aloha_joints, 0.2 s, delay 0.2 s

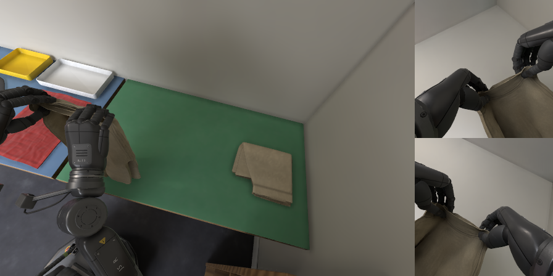R joints 40 45 -29 130 11 -33 50, 493 -113 504, 80 49 -35, 31 17 94, 0, tips 16 42 123, 21 58 125, 3 54 125, -12 51 122, -27 53 109. L joints 48 10 -52 130 -35 -79 47, 471 3 504, 93 -11 -35, -35 2 -94, 1, tips 15 -39 124, 20 -56 126, 4 -54 125, -12 -48 122, -28 -50 109. Torso joints 377. Base. Camera 336 -445 885, 52 16 -84, 44 -89 11
[0.830, 0.167, -0.910, 2.272, -0.610, -1.374, 0.825, 0.02, 0.015, -0.039, 0.124, 0.020, -0.056, 0.126, 0.004, -0.054, 0.125, -0.012, -0.048, 0.122, -0.028, -0.050, 0.109, 0.693, 0.786, -0.503, 2.275, 0.191, -0.581, 0.880, 0.00, 0.016, 0.042, 0.123, 0.021, 0.058, 0.125, 0.003, 0.054, 0.125, -0.012, 0.051, 0.122, -0.027, 0.053, 0.109, 0.377, 0.000, 0.000, 0.000]

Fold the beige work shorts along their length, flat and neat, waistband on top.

[0.830, 0.167, -0.910, 2.272, -0.611, -1.374, 0.824, 0.00, 0.018, -0.060, 0.115, 0.020, -0.041, 0.120, 0.004, -0.049, 0.123, -0.012, -0.048, 0.122, -0.028, -0.050, 0.109, 0.692, 0.786, -0.501, 2.283, 0.190, -0.588, 0.881, 0.00, 0.018, 0.060, 0.115, 0.020, 0.047, 0.121, 0.004, 0.049, 0.123, -0.012, 0.051, 0.122, -0.027, 0.053, 0.109, 0.377, 0.000, 0.000, 0.000]
